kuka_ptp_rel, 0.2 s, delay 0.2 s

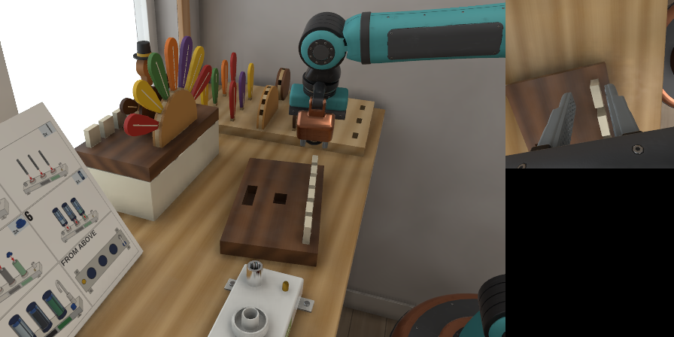R joints -3 -11 111 -10 80 -95, 544 -14 107, 3 -17 -98, -99 -16 0, 35. Base. Camera 395 855 554, 27 -82 -51, -95 -33 3

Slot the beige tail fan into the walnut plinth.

PTP_REL {A1 4.41, A2 3.10, A3 -3.95, A4 1.86, A5 0.73, A6 -3.57}
GRIP(36.0)
